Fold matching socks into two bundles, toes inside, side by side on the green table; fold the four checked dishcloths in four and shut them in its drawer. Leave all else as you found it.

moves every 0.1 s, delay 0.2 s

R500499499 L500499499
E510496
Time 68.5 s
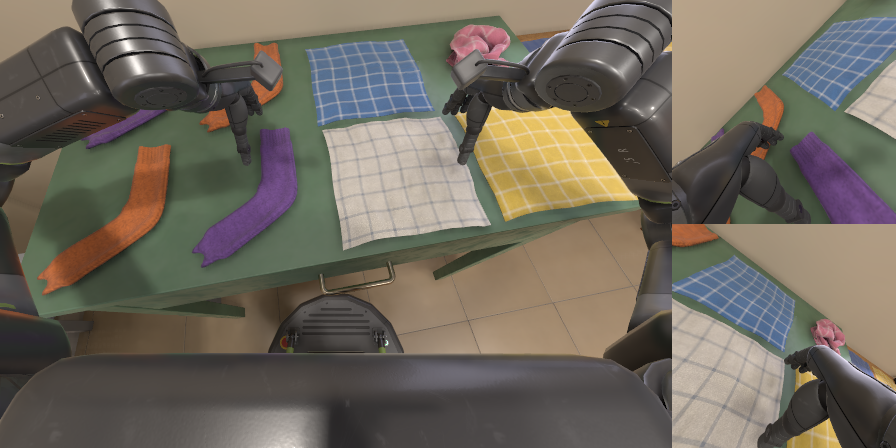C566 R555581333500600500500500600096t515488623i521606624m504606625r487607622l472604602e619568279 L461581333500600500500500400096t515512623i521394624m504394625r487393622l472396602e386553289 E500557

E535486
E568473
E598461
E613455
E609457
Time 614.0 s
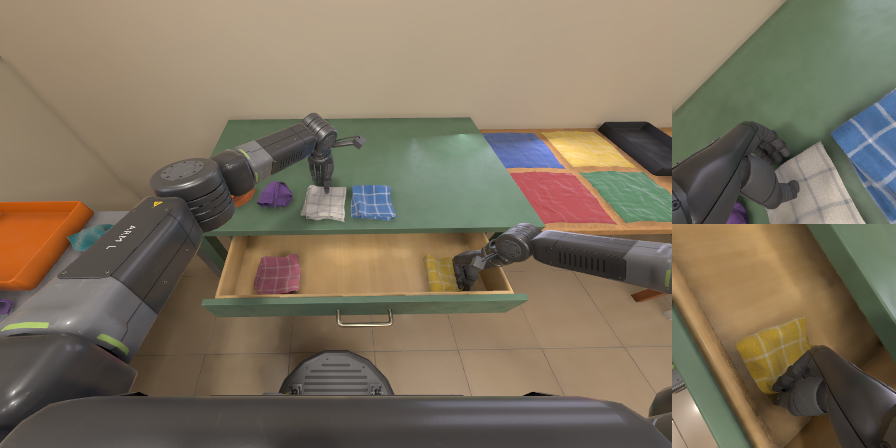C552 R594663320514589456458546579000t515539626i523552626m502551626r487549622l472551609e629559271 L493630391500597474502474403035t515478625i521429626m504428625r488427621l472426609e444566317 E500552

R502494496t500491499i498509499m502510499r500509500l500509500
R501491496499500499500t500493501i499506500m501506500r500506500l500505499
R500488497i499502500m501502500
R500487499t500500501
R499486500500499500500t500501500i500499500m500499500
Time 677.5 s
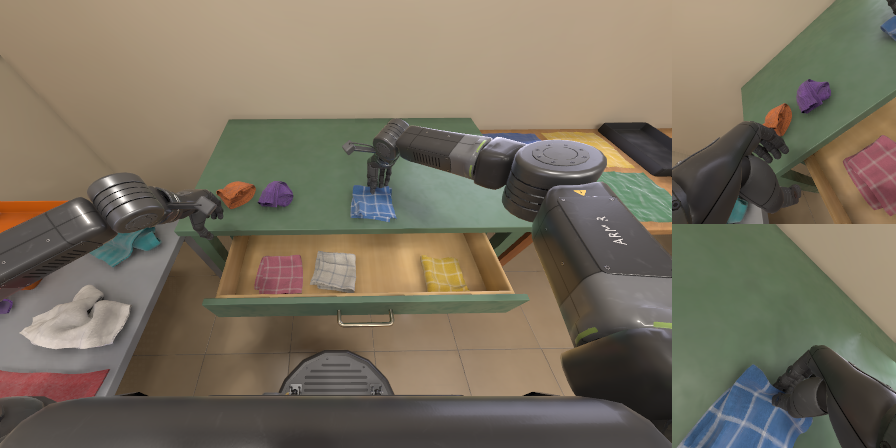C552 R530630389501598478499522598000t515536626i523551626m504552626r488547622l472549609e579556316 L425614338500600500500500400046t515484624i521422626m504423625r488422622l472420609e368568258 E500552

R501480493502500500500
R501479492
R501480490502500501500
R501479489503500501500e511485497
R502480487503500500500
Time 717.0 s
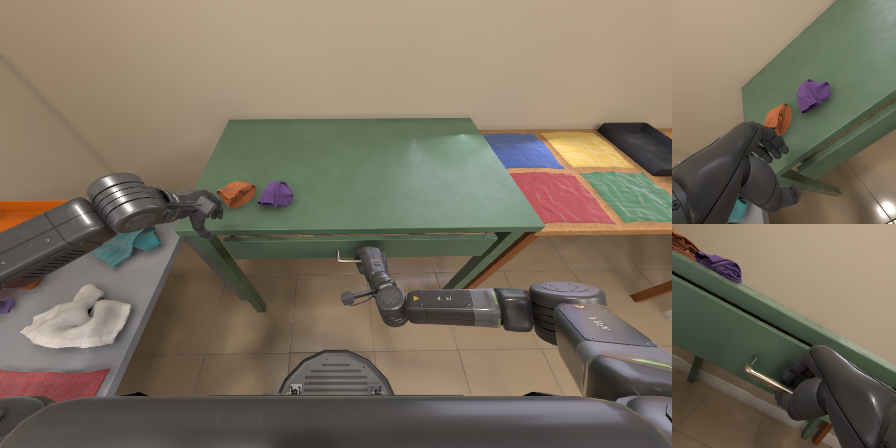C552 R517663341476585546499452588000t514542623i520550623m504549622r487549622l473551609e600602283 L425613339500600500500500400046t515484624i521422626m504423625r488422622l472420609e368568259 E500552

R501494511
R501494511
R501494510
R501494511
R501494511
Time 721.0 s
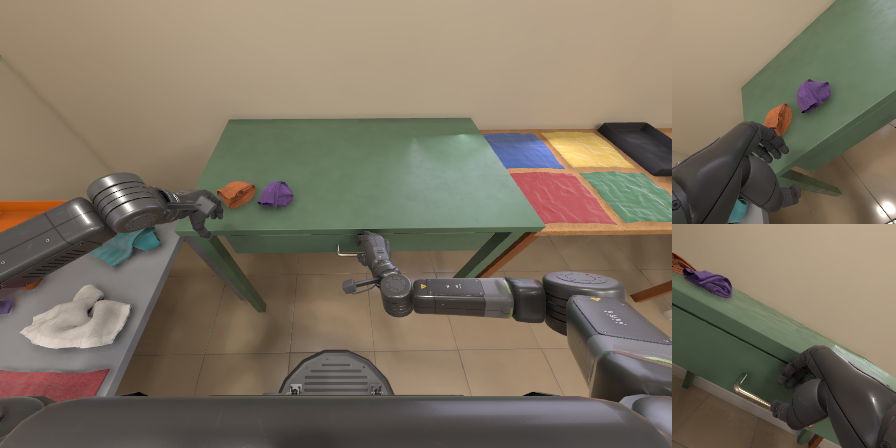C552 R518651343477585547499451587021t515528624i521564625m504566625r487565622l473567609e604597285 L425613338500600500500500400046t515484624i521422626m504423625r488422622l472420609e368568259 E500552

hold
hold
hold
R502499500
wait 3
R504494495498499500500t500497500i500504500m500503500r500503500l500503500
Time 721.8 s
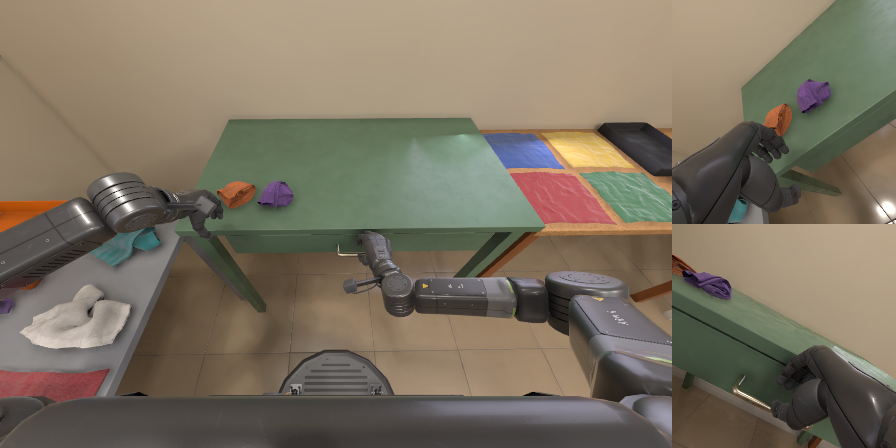C552 R519650343477585547499451587021t515528624i521564625m504565625r487565622l473567609e604597284 L425613338500600500500500400046t515484624i521422626m504423625r488422622l472420609e368568259 E500552

R508488490497499500500t500491500i500509500m500509500r500509500l500509500
R511483487496499500500t500486500i500514500m500514500r500513500l500514500
R513483486496499500500t500484500i500516500m500514500r501512500l500515500e517484496
R516482487495500501500m500511500r500511500
R518482488495500501500l500505499
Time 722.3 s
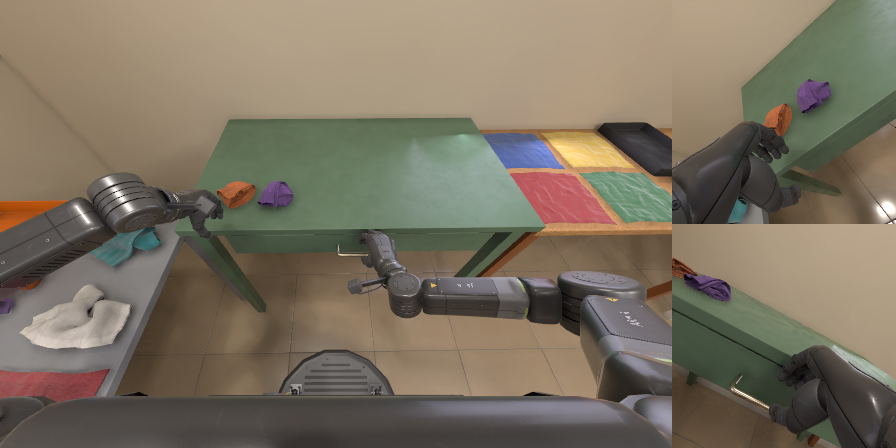C552 R522646339476587543498455589043t515518624i521576625m504576625r487576622l472579610e610592283 L425613338500600500500500400046t515484624i521422626m504423625r488422622l472420609e368568259 E500552

R520481489494500500500
R521481490494500500500l500501500
R523480491494500500500
R524481491494500499500
R525480492494500499500e520472486
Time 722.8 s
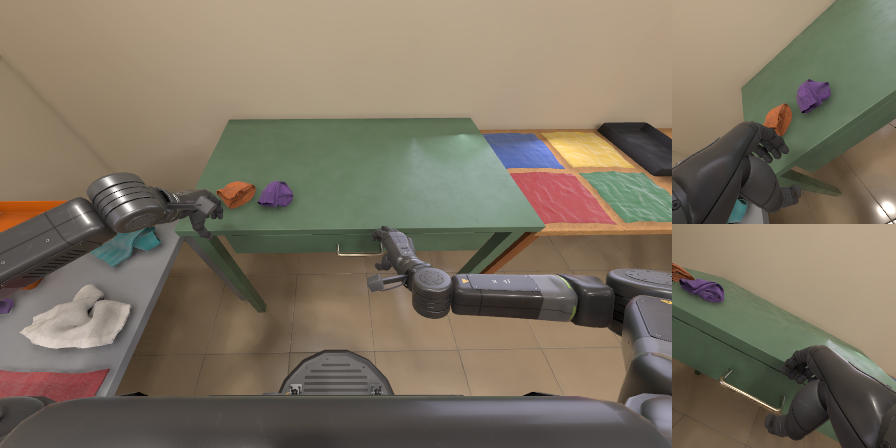C552 R531637333476591535498464593060t515509624i521584625m504585625r487585622l472587609e620582278 L425613338500600500500500400046t515484624i521422626m504423625r488422622l472420609e368568259 E500552

R526481492494500499500e520470484
R527481492494500498500
R527482492494500498500
R528482493494500498500
R528484493494500498500
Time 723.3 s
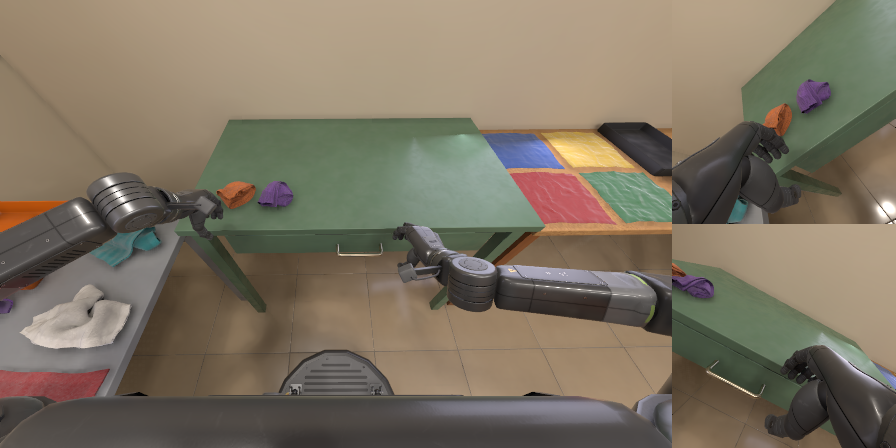C552 R545626328478595524498475597060t515509624i521584625m504585625r487585622l472587609e630568269 L425613338500600500500500400046t515484624i521422626m504423625r488422622l472420609e367568259 E500552

R527485494494501497500
R527486494494501497500
R525487495495501497500
R524488496495500497500
R522489496496500497500
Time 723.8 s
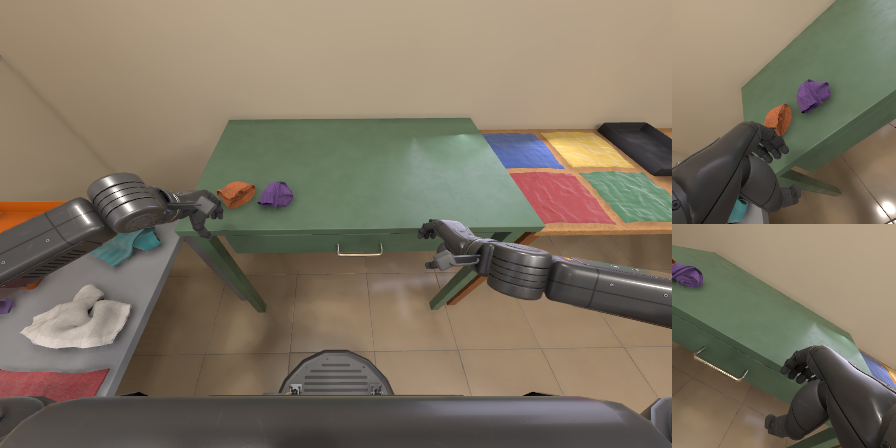C552 R559619325483597515498485599060t515509624i521584625m504585625r487585622l472587609e635557256 L425613338500600500500500400046t515484624i521422626m504423625r488422622l472420609e367568259 E500552

R520491497496501498500
R512495498
R505498500499500499500
hold
hold
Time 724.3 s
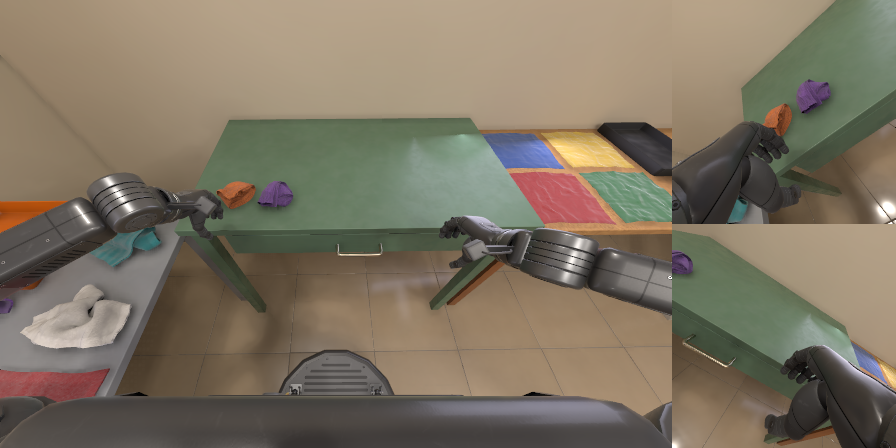C552 R567616323485598510498490599060t515509624i521584625m504585625r487585622l472587609e637553249 L425613339500600500500500400046t515484624i521422626m504423625r488422622l472420609e367568259 E500552

hold
hold
hold
R500500501
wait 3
L498499493501500499500t500505500i500495500m500494500r500495500l500495500
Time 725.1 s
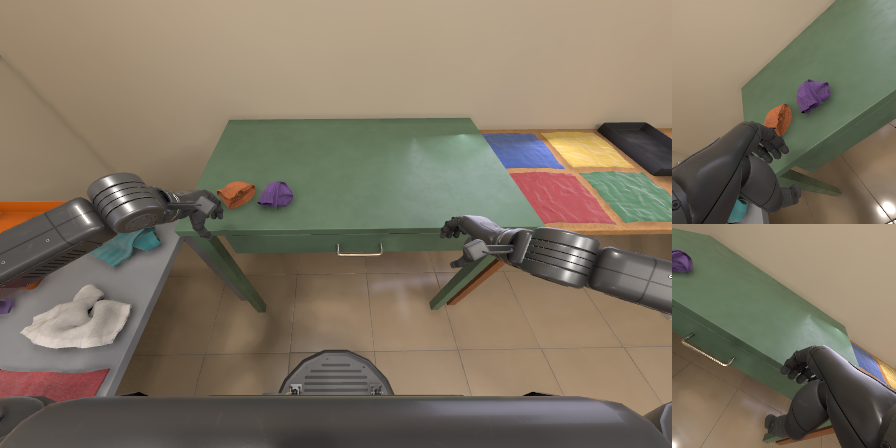C552 R567616323486599510498490599060t515509624i521584625m504585625r487585622l472587609e637554249 L425613338500600500500500400046t515484624i521422626m504423625r488422622l472420609e367568259 E500552

L495499485502500498500t500507500i500493500m500493500r500493500l500493500
L492498479502500497500
L492498477502500496500
L492498476502500496500
L492498476502500496500
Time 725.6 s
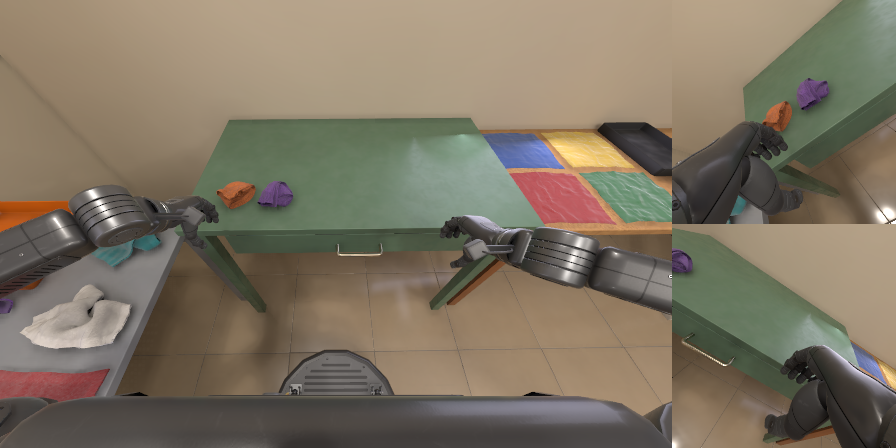C552 R567616323486599510498490599060t515509624i521584625m504585625r487585622l472587609e637554249 L422613331503600503500503400059t515490624i521416626m504416625r488416622l472413609e364560250 E500552

L493498478502500497500
L495498482502500497500
L497499490
hold
hold
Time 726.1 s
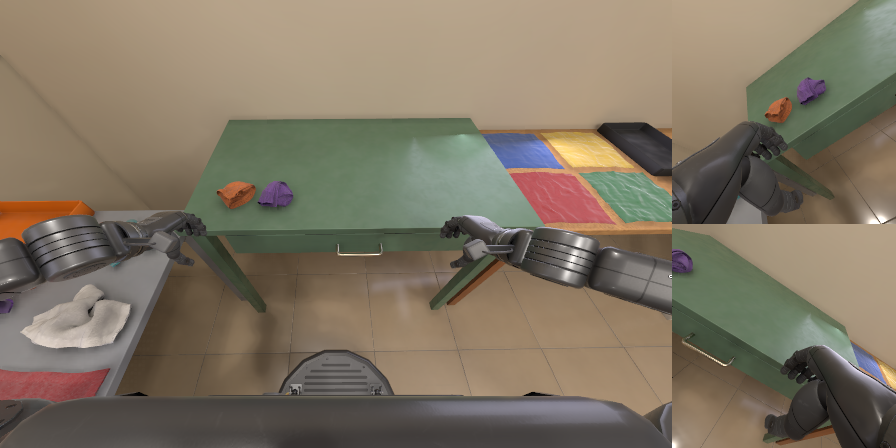C552 R567616324486599510498490599060t515509624i521584625m504585625r487585622l472587609e637554249 L419612322508599507500507400059t515490624i521416626m504416625r488415622l472413609e362545239 E500552

L500500501
hold
hold
hold
hold
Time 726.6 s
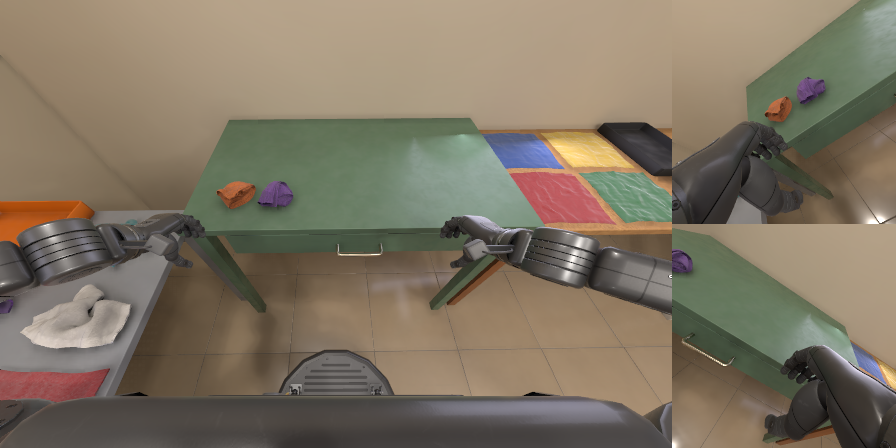C552 R567616323486599510498490599060t515509624i521584625m504585625r487585622l472587609e637554249 L419612321509599507500507400059t515490624i521416626m504416625r488415622l472413609e362544238 E500552

hold
hold
hold
hold
hold
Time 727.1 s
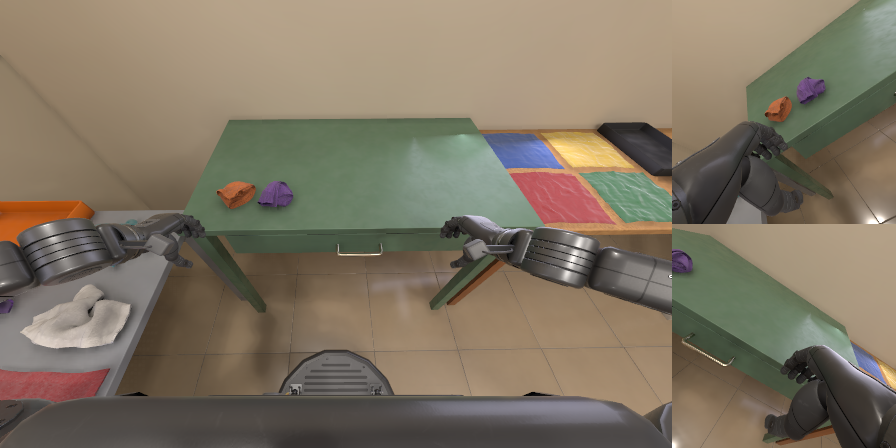C552 R567616324486599510498490599060t515509624i521584625m504585625r487585622l472587609e637554249 L419612321509599507500507400059t515490624i521416626m504416625r488415622l472413609e362544238 E500552

done
